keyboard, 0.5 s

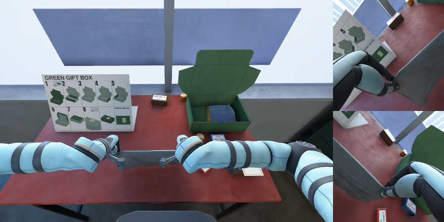R 54 523 268, 0 100 0, -1 0 100, 0, tips 12 37 105, 13 49 106, 5 38 53. L -186 522 268, 1 100 1, 1 1 -100, 0, tips 12 -29 105, 14 -41 105, 5 -38 53. Base. Head 0 45. Camera 1469, 0 74 68, 100 0 0

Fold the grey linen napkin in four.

R> a2 r4 s2 L> a2 r4 s1
